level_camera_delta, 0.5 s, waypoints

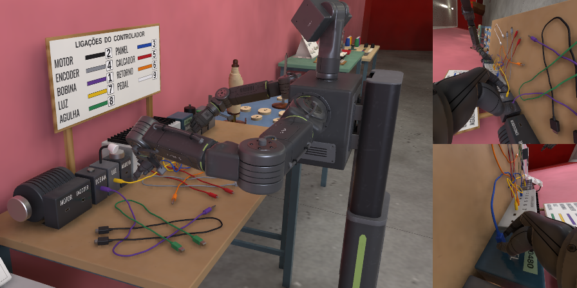R -83 601 1854, -58 79 22, -38 -2 -93, 2, tips 12 30 104, 13 51 105, 5 38 53, -9 36 47, -18 35 42. L -188 481 1124, -50 82 27, -47 0 -88, 18, tips 13 -18 105, 13 -60 105, 5 -37 62, -8 -34 55, -18 -32 50. Base. Camera 652, 1 33 94, 100 -2 0

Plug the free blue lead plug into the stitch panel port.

R499502502500500500498t501520492i504479491m500500500r500500500l500500500 L500500500i500500500m500501500r500500500l501500500 B500500500
